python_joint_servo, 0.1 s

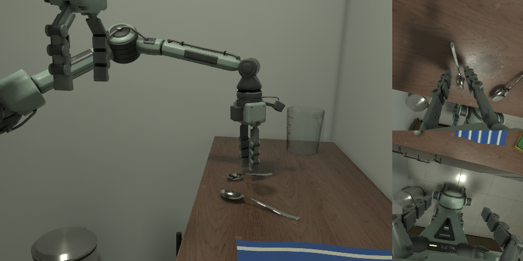R joints 137 22 -92 91 -45 103 -106, 407 -14 1077, 0 0 -100, 0 -100 0, 116. L joints -55 144 37 63 128 -76 38, 671 374 845, 5 1 -100, 47 -88 2, 32. Torso joints 229. Camera 638 -515 1136, -12 97 -23, 99 13 2
right.servo_j([2.398, 0.379, -1.612, 1.596, -0.785, 1.796, -1.846])
right.gripper.move(0.116)
left.servo_j([-0.956, 2.510, 0.641, 1.096, 2.239, -1.329, 0.661])
left.gripper.move(0.032)
torso.move(0.229)

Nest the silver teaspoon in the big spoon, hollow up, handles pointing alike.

right.servo_j([2.397, 0.380, -1.613, 1.598, -0.785, 1.795, -1.845])
left.servo_j([-0.962, 2.513, 0.650, 1.104, 2.223, -1.339, 0.669])
left.gripper.move(0.033)
